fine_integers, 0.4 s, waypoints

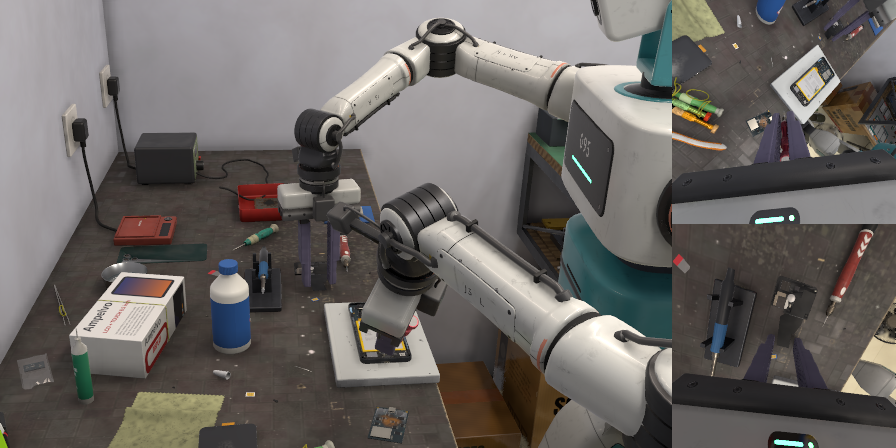R 503 -207 24, 0 0 -100, -96 -28 0, 33. L 395 144 127, 7 -54 -84, -39 -79 47, 11. Base. Camera 432 973 646, 3 -91 -41, -100 -4 1
50347,-20678,2405,25111,-18805,6,3255,39511,14428,12707,25430,-4891,2370,1121,0,0,0

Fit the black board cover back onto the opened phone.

50514,-20756,1466,25201,-18826,19,3255,39505,14426,12711,25429,-4892,2367,0,1,4,-4
